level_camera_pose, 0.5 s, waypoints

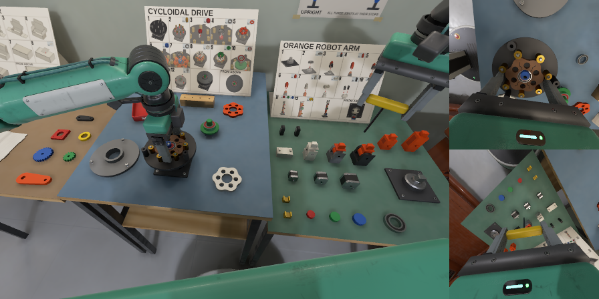R 324 253 325, -1 100 1, -83 -1 56, 71. L -141 400 353, 0 100 0, 11 0 99, 87. Base. Camera 490, 0 77 64, 100 0 0
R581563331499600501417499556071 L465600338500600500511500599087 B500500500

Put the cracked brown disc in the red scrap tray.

R581563331499600501417499556061 L465601338500600500511500599087
